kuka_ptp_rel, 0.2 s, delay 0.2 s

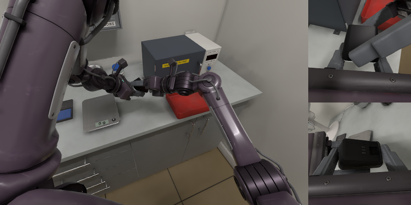R joints 53 -10 -38 63 -60 -17 -102, 544 279 172, 10 91 -41, 70 -35 -63, 79. L joints 136 -6 138 120 66 -17 -49, 536 289 150, 69 -34 -64, -53 -84 -12, 45. Torso joints 748. Camera 130 35 560, 64 28 -72, 40 -92 0

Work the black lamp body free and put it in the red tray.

R: PTP_REL {A1 0.73, A2 0.08, A3 0.32, A4 -0.42, A5 -0.48, A6 0.26, A7 0.28}
R: GRIP(69.1)
L: PTP_REL {A1 -0.53, A2 0.67, A3 -0.22, A4 0.18, A5 0.44, A6 -0.27, A7 -1.13}
L: GRIP(35.6)
